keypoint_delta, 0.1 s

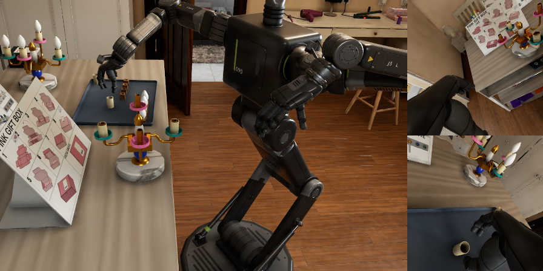R -358 697 1477, 1 100 0, -76 1 65, 48, tips 15 15 124, 24 78 125, 6 78 125, -10 40 66, -22 39 59. L 213 468 818, -1 100 0, 97 1 23, 96, tips 15 12 123, 21 -106 124, 4 -106 125, -13 -107 122, -28 -104 102. Base. Camera 1652, 3 52 85, 100 -5 0

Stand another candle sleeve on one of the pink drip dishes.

R500505501495500503502500498t500500500i500500500m500500500r500500500l500500500 L500500500500500499500500499 B500500500
